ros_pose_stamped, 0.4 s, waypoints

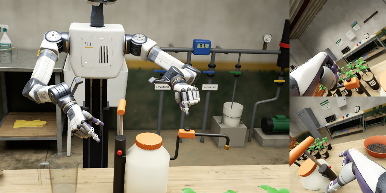R 758 7 290, 7 81 -58, 99 -13 -7, 72, tips 15 -12 123, 16 105 124, 6 44 74, -10 40 67, -21 39 60. L 777 332 378, 67 10 -74, -73 -11 -68, 0, tips 21 -44 81, 17 -48 125, 6 -43 74, -10 -40 67, -22 -38 59. Camera 1974 -15 904, -92 14 -36, 13 99 6
right_pose: {position: {x: 0.7582, y: 0.0068, z: 0.2901}, orientation: {x: -0.679, y: -0.572, z: -0.324, w: 0.326}}
right_gripper: {position: 0.0718}
right_thumb: {thumb_x: 0.0151, thumb_y: -0.0123, thumb_z: 0.1230}
right_index: {index_x: 0.0155, index_y: 0.1055, index_z: 0.1238}
right_middle: {middle_x: 0.0059, middle_y: 0.0436, middle_z: 0.0742}
right_ring: {ring_x: -0.0102, ring_y: 0.0404, ring_z: 0.0668}
right_little: {little_x: -0.0209, little_y: 0.0386, little_z: 0.0601}
left_pose: {position: {x: 0.7774, y: 0.3315, z: 0.3783}, orientation: {x: -0.706, y: 0.608, z: -0.238, w: 0.275}}
left_gripper: {position: 0.0000}
left_thumb: {thumb_x: 0.0210, thumb_y: -0.0442, thumb_z: 0.0808}
left_index: {index_x: 0.0172, index_y: -0.0479, index_z: 0.1246}
left_middle: {middle_x: 0.0057, middle_y: -0.0432, middle_z: 0.0739}
left_ring: {ring_x: -0.0102, ring_y: -0.0402, ring_z: 0.0665}
left_little: {little_x: -0.0222, little_y: -0.0384, little_z: 0.0594}

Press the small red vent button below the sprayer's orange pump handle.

right_pose: {position: {x: 0.7604, y: 0.0128, z: 0.2851}, orientation: {x: -0.683, y: -0.572, z: -0.318, w: 0.326}}
right_gripper: {position: 0.0553}
right_thumb: {thumb_x: 0.0151, thumb_y: -0.0003, thumb_z: 0.1241}
right_index: {index_x: 0.0155, index_y: 0.0945, index_z: 0.1248}
right_middle: {middle_x: 0.0059, middle_y: 0.0436, middle_z: 0.0741}
right_ring: {ring_x: -0.0102, ring_y: 0.0405, ring_z: 0.0662}
right_little: {little_x: -0.0212, little_y: 0.0384, little_z: 0.0602}
left_pose: {position: {x: 0.7838, y: 0.3311, z: 0.3622}, orientation: {x: -0.704, y: 0.610, z: -0.237, w: 0.276}}
left_index: {index_x: 0.0168, index_y: -0.0477, index_z: 0.1246}
left_middle: {middle_x: 0.0061, middle_y: -0.0432, middle_z: 0.0746}
left_ring: {ring_x: -0.0101, ring_y: -0.0400, ring_z: 0.0670}
left_little: {little_x: -0.0221, little_y: -0.0384, little_z: 0.0593}
